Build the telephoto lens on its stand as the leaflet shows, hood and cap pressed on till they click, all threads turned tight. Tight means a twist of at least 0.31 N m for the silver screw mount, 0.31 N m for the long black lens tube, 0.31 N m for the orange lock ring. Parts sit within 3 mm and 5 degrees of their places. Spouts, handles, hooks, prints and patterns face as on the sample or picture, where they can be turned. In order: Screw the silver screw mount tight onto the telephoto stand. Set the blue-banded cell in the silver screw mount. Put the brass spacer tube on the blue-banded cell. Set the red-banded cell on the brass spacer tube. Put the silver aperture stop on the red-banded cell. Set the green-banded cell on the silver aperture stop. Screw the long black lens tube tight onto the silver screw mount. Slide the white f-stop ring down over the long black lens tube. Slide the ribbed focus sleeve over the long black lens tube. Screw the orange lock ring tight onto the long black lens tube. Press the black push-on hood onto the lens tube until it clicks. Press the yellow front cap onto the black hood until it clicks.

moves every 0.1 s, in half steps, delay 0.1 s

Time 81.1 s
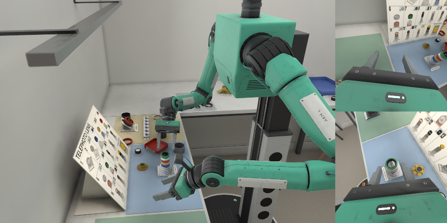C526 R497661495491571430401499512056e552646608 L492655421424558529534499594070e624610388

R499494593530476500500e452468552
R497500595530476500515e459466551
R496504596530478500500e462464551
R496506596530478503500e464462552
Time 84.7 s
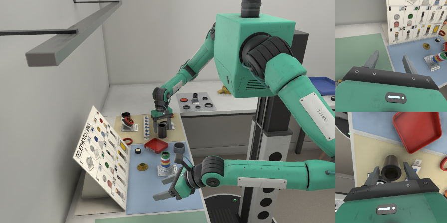C526 R492680565500600500412500453071e537621646 L492655421424558529534499594070e624609388

hold
hold
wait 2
R501490501500496500500
R501478499500492500500
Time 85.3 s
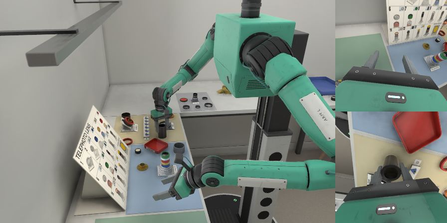C526 R492680565500600500412500453049e537621646 L492655421424558529534499594070e624609388

R502458493499482501500
R501444483499474501500
R500440465500468500500e464500476
R501444445500464500500
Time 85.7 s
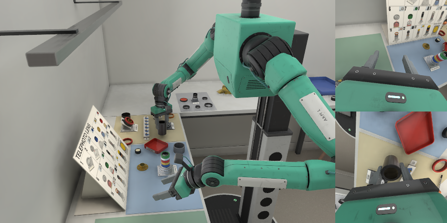C526 R492672564499600500418499443049e534618646 L492655421424558529534499594070e624609388

R502452431500464500500
R502460425500464500500
R502466422500462500500
R502468422500462500500e431488439
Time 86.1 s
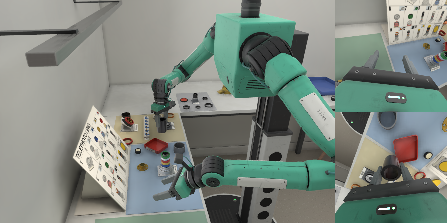C526 R492662550500600500436500423049e523620636 L492655421424558529534499594070e624609388

R502470422500464500500e423474440
R501472424500464500500e421466440
R502470422499464501500e434472433
R503470424497464500500e438468432
